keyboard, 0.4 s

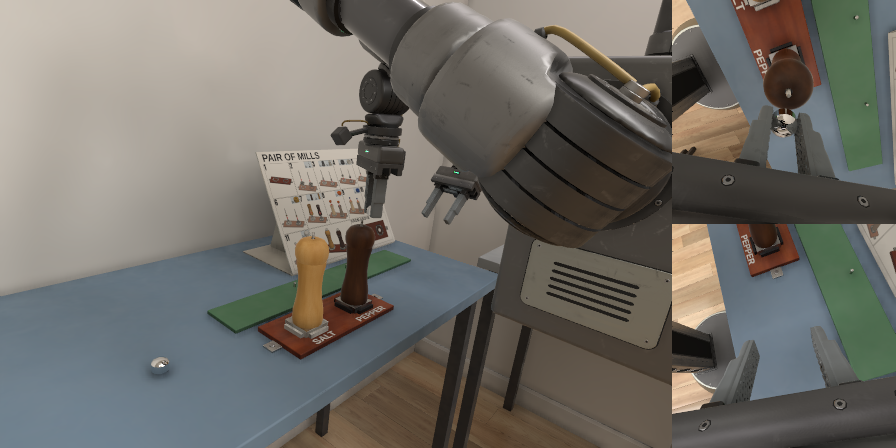R 258 230 929, -49 76 -43, -66 0 75, 52. L 86 184 748, 0 100 0, -27 0 96, 23. Camera 392, 2 28 96, 100 -9 0

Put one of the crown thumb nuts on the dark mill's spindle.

L> a16 f2 s4 x23
